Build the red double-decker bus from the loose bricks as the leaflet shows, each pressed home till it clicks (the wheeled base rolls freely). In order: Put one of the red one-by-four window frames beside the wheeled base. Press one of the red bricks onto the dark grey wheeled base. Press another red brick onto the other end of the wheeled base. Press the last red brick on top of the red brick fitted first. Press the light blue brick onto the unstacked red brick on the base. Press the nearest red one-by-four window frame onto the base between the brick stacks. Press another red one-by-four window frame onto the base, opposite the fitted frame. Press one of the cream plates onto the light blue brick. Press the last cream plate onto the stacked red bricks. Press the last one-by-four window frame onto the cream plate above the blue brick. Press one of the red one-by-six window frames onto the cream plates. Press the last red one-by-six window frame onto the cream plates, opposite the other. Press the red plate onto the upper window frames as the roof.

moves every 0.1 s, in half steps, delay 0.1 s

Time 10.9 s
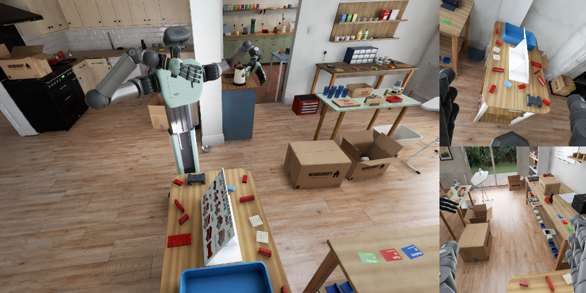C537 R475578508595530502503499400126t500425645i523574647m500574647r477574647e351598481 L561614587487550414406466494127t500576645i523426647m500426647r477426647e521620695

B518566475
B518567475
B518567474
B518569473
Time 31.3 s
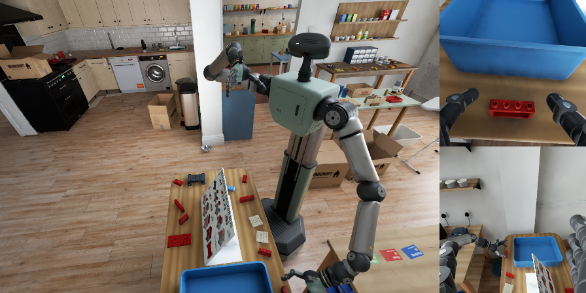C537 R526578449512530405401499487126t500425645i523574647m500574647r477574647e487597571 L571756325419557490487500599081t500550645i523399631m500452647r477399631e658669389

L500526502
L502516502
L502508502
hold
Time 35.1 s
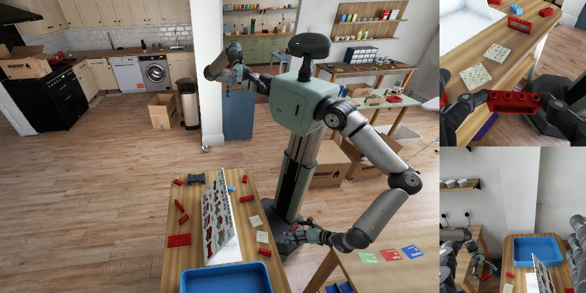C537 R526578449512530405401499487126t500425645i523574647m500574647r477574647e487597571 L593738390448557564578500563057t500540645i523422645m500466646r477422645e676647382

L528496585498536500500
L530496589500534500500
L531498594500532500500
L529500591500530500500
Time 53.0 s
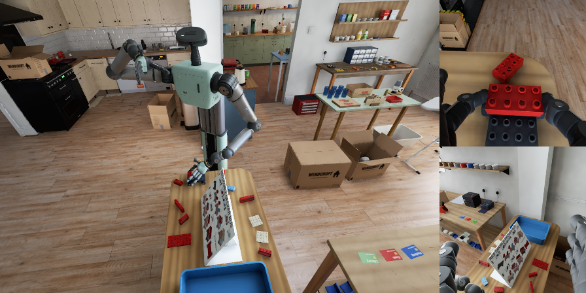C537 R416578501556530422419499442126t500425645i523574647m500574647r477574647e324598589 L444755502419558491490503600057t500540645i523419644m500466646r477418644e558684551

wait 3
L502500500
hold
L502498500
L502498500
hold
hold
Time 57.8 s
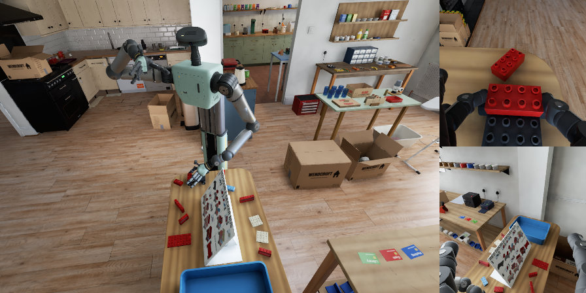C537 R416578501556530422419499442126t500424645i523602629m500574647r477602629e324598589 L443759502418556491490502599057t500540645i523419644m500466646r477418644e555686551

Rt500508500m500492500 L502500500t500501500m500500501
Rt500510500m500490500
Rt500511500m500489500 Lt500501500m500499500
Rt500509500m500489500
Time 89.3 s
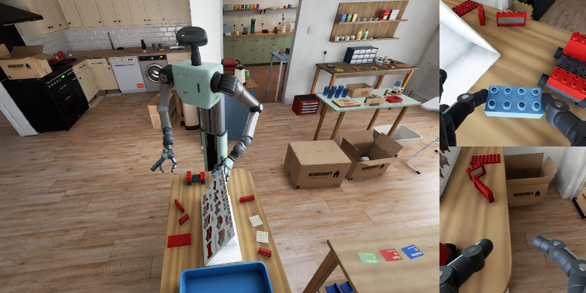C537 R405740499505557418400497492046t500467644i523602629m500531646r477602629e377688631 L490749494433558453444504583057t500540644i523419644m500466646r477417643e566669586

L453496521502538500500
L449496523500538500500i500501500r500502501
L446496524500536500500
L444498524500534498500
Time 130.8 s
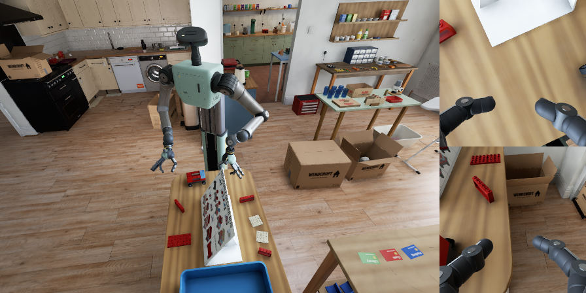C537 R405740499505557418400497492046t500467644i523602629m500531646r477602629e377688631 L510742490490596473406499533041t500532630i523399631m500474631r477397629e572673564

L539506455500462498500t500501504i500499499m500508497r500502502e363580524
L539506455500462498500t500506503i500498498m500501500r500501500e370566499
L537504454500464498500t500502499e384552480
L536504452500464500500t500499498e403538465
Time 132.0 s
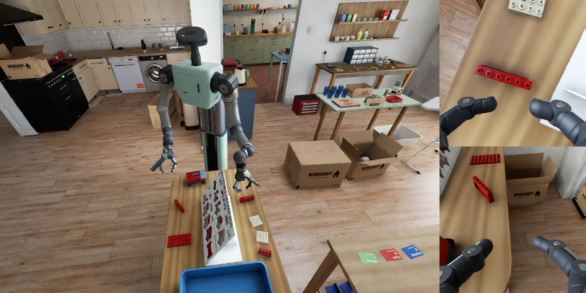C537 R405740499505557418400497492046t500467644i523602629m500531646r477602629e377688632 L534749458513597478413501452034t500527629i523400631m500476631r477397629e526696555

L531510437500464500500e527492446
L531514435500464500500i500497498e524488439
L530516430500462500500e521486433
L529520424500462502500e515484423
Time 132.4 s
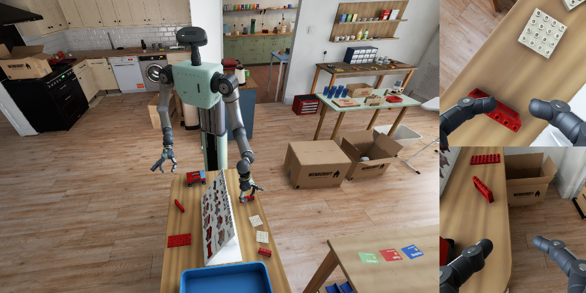C537 R405740499505557418400497492046t500467644i523602629m500531646r477602629e377688632 L541752444519597484429502429034t500526629i523396628m500476631r477397629e531695543

L528524420498464502500i500501501e504480415
L524534417498468500500e496476407
L521544421500474500500e486470402
L515546444500486500500e482472423
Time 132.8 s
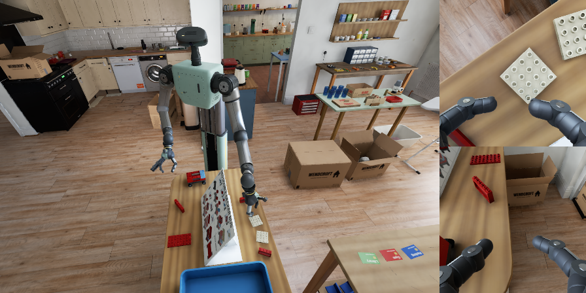C537 R405740499505557418400497492046t500467644i523602629m500531646r477602629e377688632 L547759427522597489449502414034t500526629i523398630m500476631r477397629e532691524

L506540467498496500500e483480452
L500524490e488492479
hold
hold
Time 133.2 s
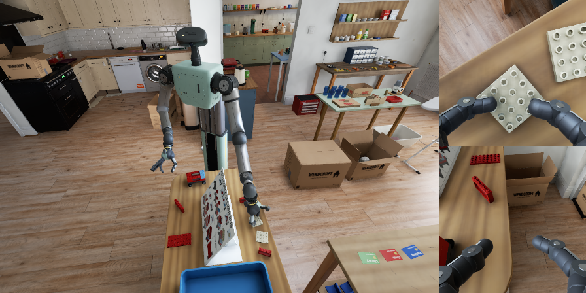C537 R405740499505557418400497492046t500467644i523602629m500531646r477602629e377688632 L548767420522597490453502412034t500526629i523398629m500476631r477397629e529686513

hold
hold
hold
L498498500
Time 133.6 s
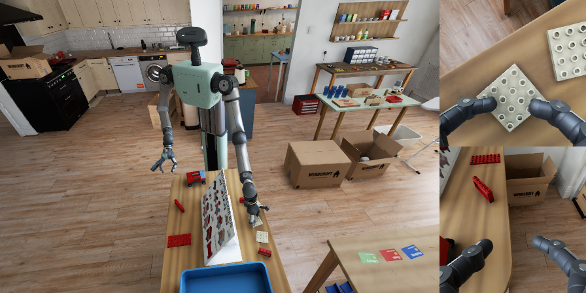C537 R405740499505557418400497492046t500467644i523602629m500531646r477602629e377688632 L548767420522597490453501412034t500526629i523398629m500476631r477397629e528686513

hold
hold
hold
L499504504498500500500
L501510504496498499500
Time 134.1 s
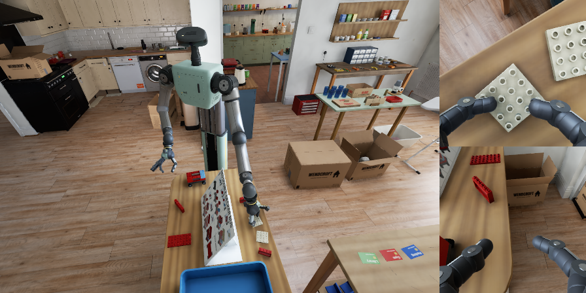C537 R405740499505557418400497492046t500467644i523602629m500531646r477602629e377688632 L548767420522597489453501412034t500526629i523398629m500476631r477397629e528686512

L499510504496498499500
L500506502
hold
hold
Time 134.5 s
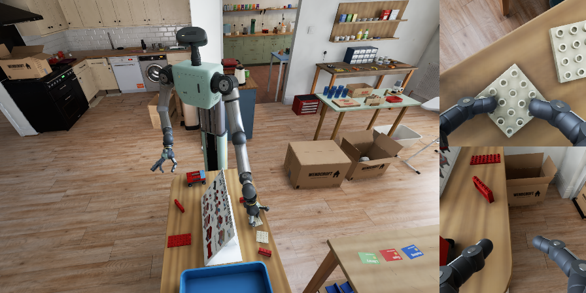C537 R405740499505557418400497492046t500467644i523602629m500531646r477602629e377688632 L548770420523597488454500411034t500526629i523398629m500476631r477397629e528687513

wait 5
L502500502500502500500t500497500m500504500
L502502502t500495500m500505500
L500502502m500505500
Lm500505500
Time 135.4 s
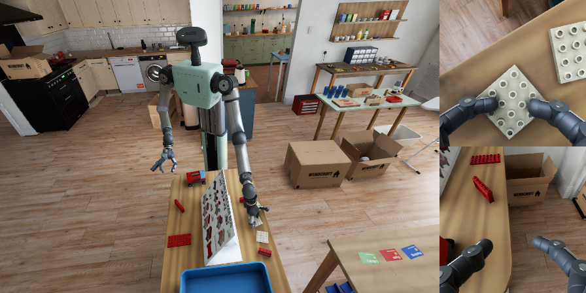C537 R405740499505557418400497492046t500467644i523602629m500531646r477602629e377688632 L548770420523597488453500412029t500525629i523398629m500478630r477397629e528686513

Lt500497499m500499500
Lt500501499m500503499r500501501
Lt500499498i500504503m500505498r500506505
Li500507506m500506498
Lt500498499r500506505
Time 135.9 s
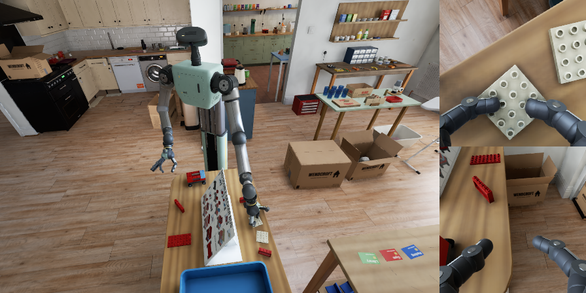C537 R405740499505557418400497492046t500467644i523602629m500531646r477602629e377688632 L548770420523597488453500412026t500523629i523398630m500479630r477399630e528686513

Lt500497499i500506505r500506505
Li500506504r500506505
L500500502498500500500m500505499r500506505
Li500503502r500506505
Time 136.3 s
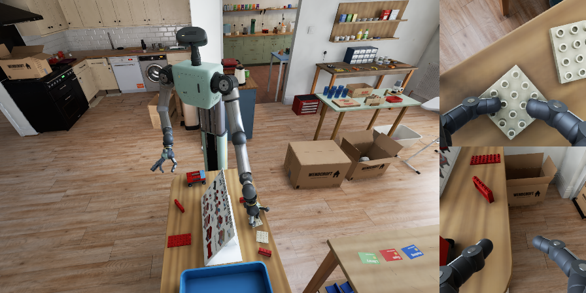C537 R405740499505557418400497492046t500467644i523602629m500531646r477602629e377688632 L548770420523597488453500412026t500523629i523406636m500480630r477401632e528686513

Li500505503
L500496502t500496498i500506504r500507506
L500492502
L500488502
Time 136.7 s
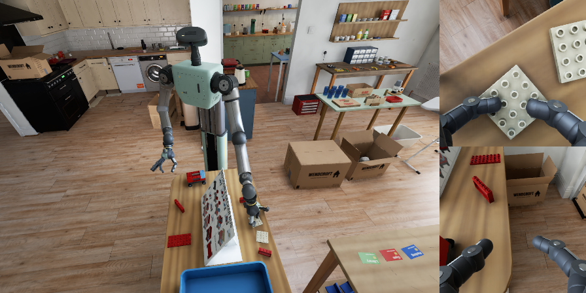C537 R405740499505557418400497492046t500467644i523602629m500531646r477602629e377688632 L548769420523597488453501412026t500523629i523412640m500480631r477403634e528686513

L500480502
L498462508m500506497r500504503
L498448520500502500500
L490442549500512500500
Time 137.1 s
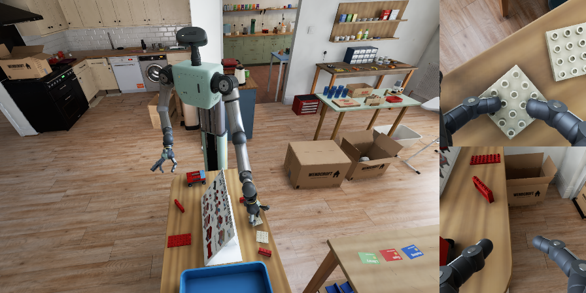C537 R405740499505557418400497492046t500467644i523602629m500531646r477602629e377688632 L548765420523597487453500412026t500523629i523414642m500480631r477408638e529687515

L483442576500520500500r500500499
L475452597500528498500
L470464604500534498500
L464476601500536500500
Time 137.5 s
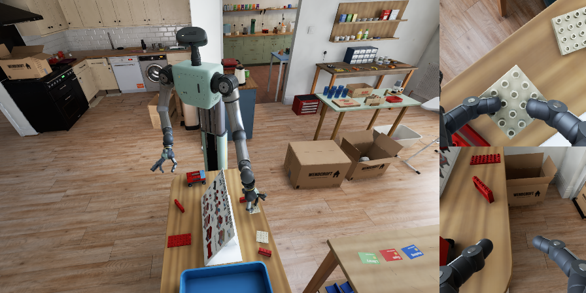C537 R405740499505557418400497492046t500467644i523602629m500531646r477602629e377688632 L545753434521597484441500419026t500523629i523415642m500480631r477412640e530694533

L461482596500536500500
L458488592502538498500
L455490585502538498500
L454492581502538500500
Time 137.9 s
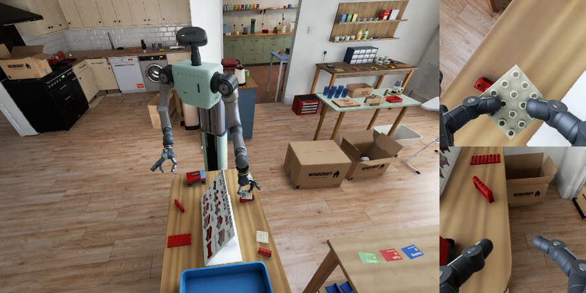C537 R405740499505557418400497492046t500467644i523602629m500531646r477602629e377688632 L537749455516597479421500438026t500523629i523415642m500480631r477414642e525696557

L451494576500538500500
L449494572500538500500
L447494571502538500500
L442496566502538500500
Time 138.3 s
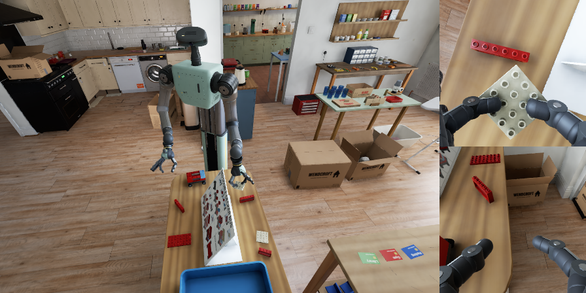C537 R405740499505557418400497492046t500467644i523602629m500531646r477602629e377688631 L526747472509597476407500463026t500523629i523415642m500480631r477414642e519694575

L439498564500538500500
L439498562500536500500e521476551
L436496559502536500500e537478542
L431496554502538500500e551478530
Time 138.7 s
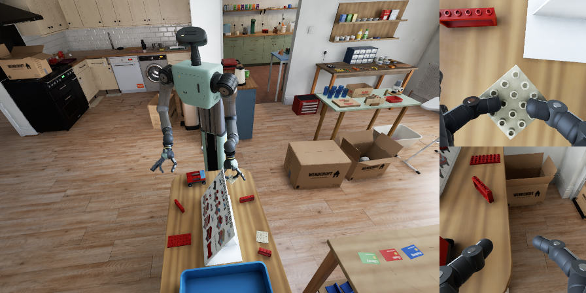C537 R405740499505557418400497492046t500467644i523602629m500531646r477602629e377688631 L513746485502597475400500491026t500523629i523415642m500480631r477414642e520689588

L423498550500538500500e566478515
L415498549500538502500e583484492
L410498546502538502500e586490464
L403498540502538502500e576498435
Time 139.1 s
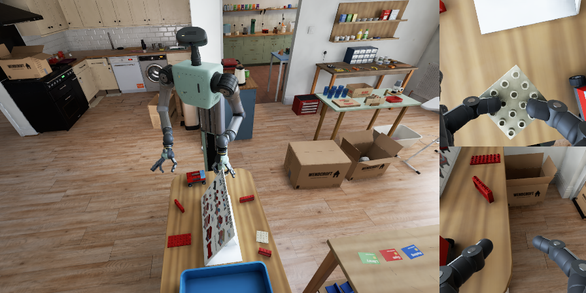C537 R405740499505557418400497492046t500467644i523602629m500531646r477602629e377689631 L496746496495597475402500519026t500523629i523415642m500480631r477414642e537685590

L398500533502536500500e550510418
L396500523502534500500e514524415
L395500516502530500500
L414504504500520502500
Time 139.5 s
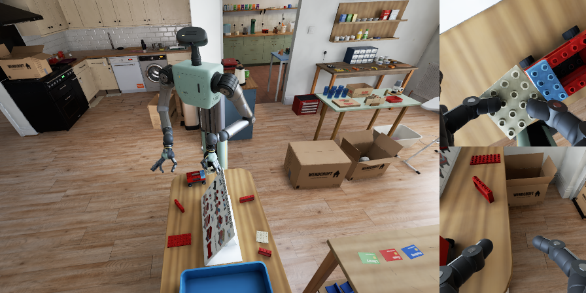C537 R405740499505557418400497492046t500467644i523602629m500531646r477602629e377688631 L475745503489597478411500545026t500523629i523415642m500480631r477414642e551686572

L437506498500510502500
L470508496
L492510500
hold
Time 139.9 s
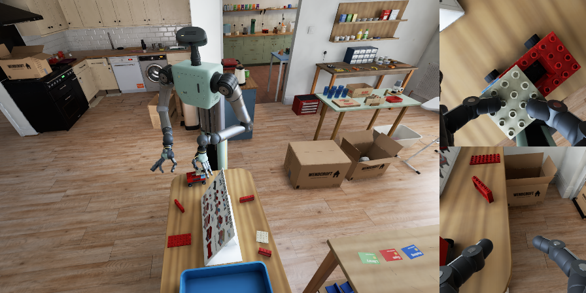C537 R405740499505557418400497492046t500467644i523602629m500531646r477602629e377688631 L461747503487597479416500553026t500523629i523415642m500480631r477414642e546690561

L502502502
hold
hold
hold
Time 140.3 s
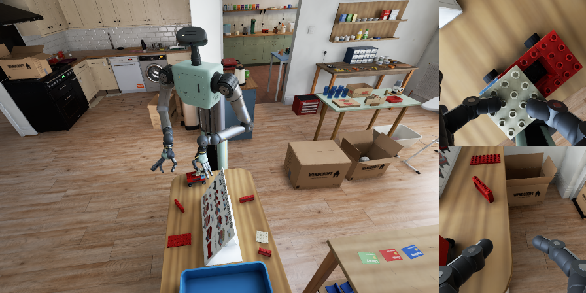C537 R405740499505557418400497492046t500467644i523602629m500531646r477602629e377688631 L461748503487597479415500553026t500523629i523415642m500480631r477414642e546690560

hold
L502502500
L500506498
L500506498
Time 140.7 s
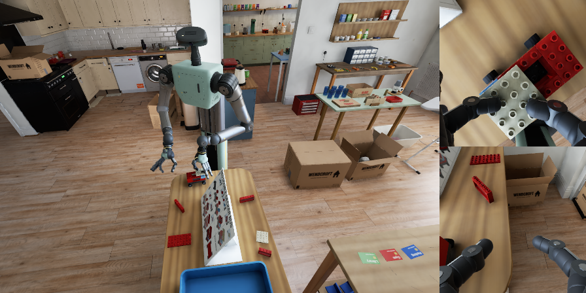C537 R405740499505557418400497492046t500467644i523602629m500531646r477602629e377688631 L461749503487597479415500553026t500523629i523415642m500480631r477414642e546690560

L500506500
L502506502
L502504502
L502504502
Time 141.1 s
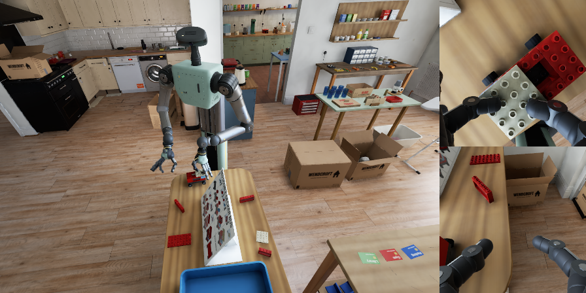C537 R405740499505557418400497492046t500467644i523602629m500531646r477602629e377688631 L461750503487597479415500553026t500523629i523415642m500480631r477414642e546690559

L502506502t500497499m500507496
hold
hold
hold
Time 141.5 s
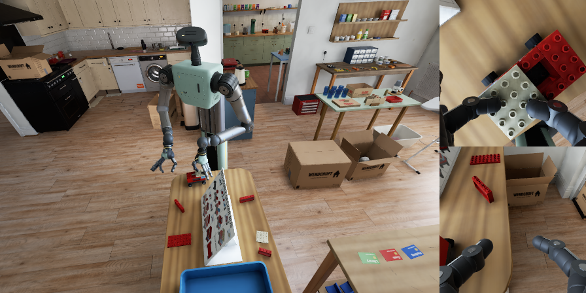C537 R405740499505557418400497492046t500467644i523602629m500531646r477602629e377688631 L461751503487597479415500553026t500523629i523415642m500480630r477414642e547690559

L502506502
L502510502502500500500
L504514503
L506518503
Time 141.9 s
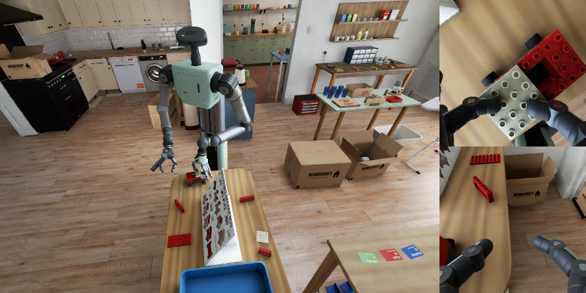C537 R405740499505557418400497492046t500467644i523602629m500531646r477602629e377688631 L461751503486597480415499553026t500524629i523415642m500480629r477414642e546690560

L506522503
L507526503t500496499m500506499
L509538506
L509548506502500498500
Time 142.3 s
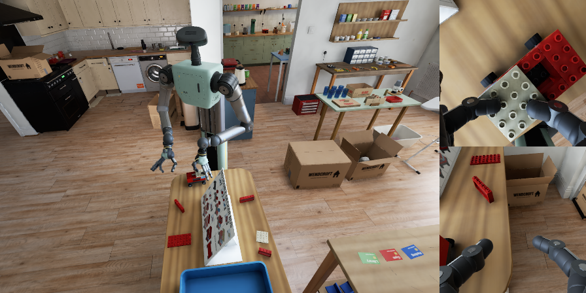C537 R405740500505557418400497492046t500467644i523602629m500531646r477602629e377688631 L461752503485597479415499553026t500524628i523415642m500480628r477414642e546690560

L511548506
hold
L509538506
L499502496500500500500
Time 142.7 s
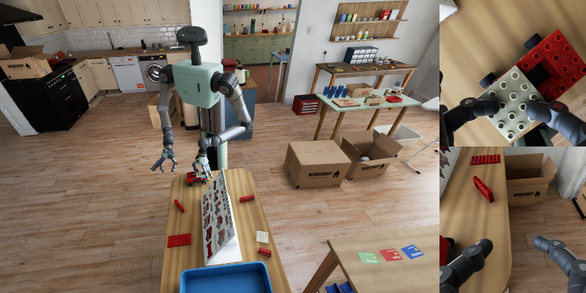C537 R405740500505556418400497492046t500467644i523602629m500531646r477602629e377688631 L461752503485597479415498553027t500523626i523415642m500479627r477414642e547690560

hold
R500498500
hold
hold
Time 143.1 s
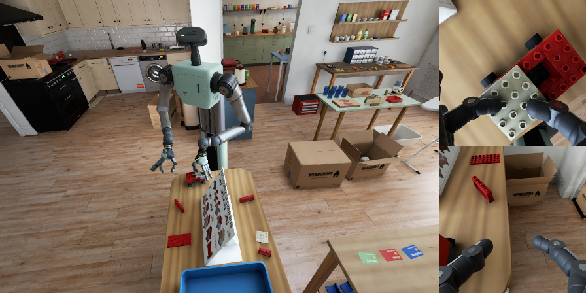C537 R405740500505557418400497492046t500467644i523602629m500531646r477602629e377688631 L460752503484597479415498553026t500524628i523415642m500481629r477414642e546690560

L504504499
L504502499
hold
hold
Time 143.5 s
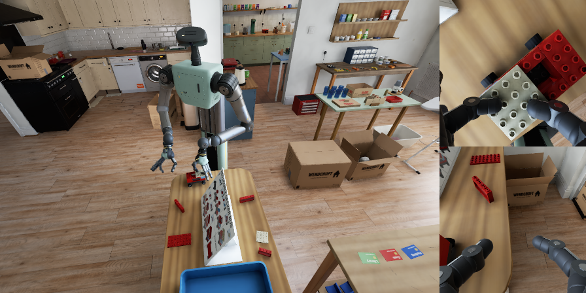C537 R405740500505557418400497492046t500467644i523602629m500531646r477602629e377688632 L461752503484597479415498553026t500524629i523415642m500481629r477414642e547690560

hold
L502500500m500504499r500495497
Lt500498500m500502500r500498499
L500498498t500501500m500500499r500500501
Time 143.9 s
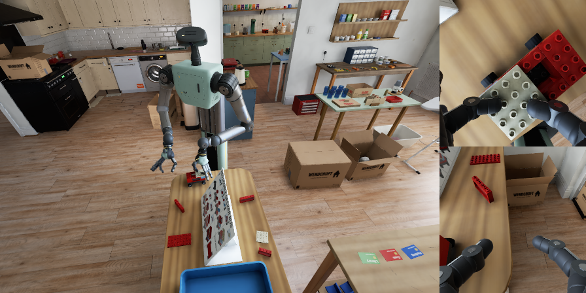C537 R405740500505557418400497492046t500467644i523602629m500531646r477602629e377688632 L461752503484597479415498553026t500524629i523415642m500481630r477413641e547690560

L500496498m500499500
L500494500t500502500r500501501
L502488502t500502500i500498499m500497501r500497499
L502476502t500502500i500491494m500495501r500491494
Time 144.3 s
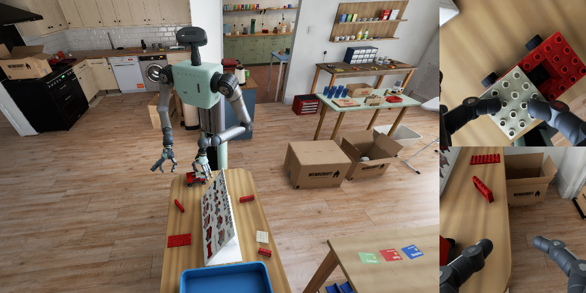C537 R405740499505557418400497492046t500467644i523602629m500531646r477602629e377688631 L461751502485597479415498553028t500525629i523415642m500480630r477413641e546690561

L502460502i500489493r500491493
L502444502i500490493r500494496
L502434502i500491493m500498500r500490492
L502448502i500493494
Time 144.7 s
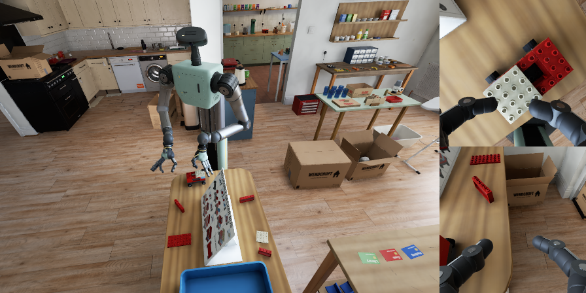C537 R405740499505557418400497492046t500467644i523602629m500531646r477602629e377688632 L461741502484597479416498554033t500527629i523404635m500476630r477407637e542691567

L502472502r500492493
L502488500i500497497
Li500497497
Li500496497
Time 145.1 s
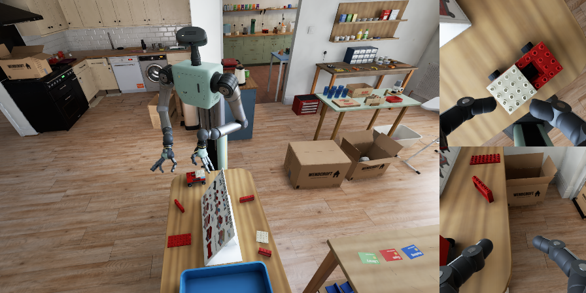C537 R405740499505557418400497492046t500467644i523602629m500531646r477602629e377688631 L460735502484597479416498553035t500527629i523400632m500475630r477398630e537691571

hold
L502500502
Li500499499
hold
L504502503
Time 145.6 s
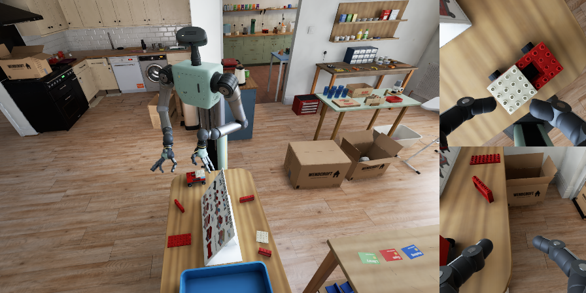C537 R405740499505557418400497492046t500467644i523602629m500531646r477602629e377688631 L461735502484597479416498554035t500527629i523397629m500475630r477398629e537691571

hold
hold
hold
B500504499
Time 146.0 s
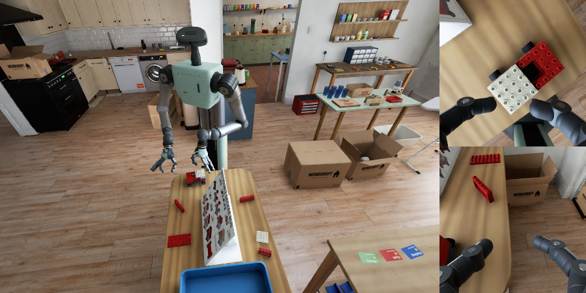C537 R405740499505557418400497492046t500467644i523602629m500531646r477602629e377688631 L461736502484597479416498554035t500527629i523397629m500475630r477398629e538691571

B499516496
B498530493
L511500496 B498536491
B498530493
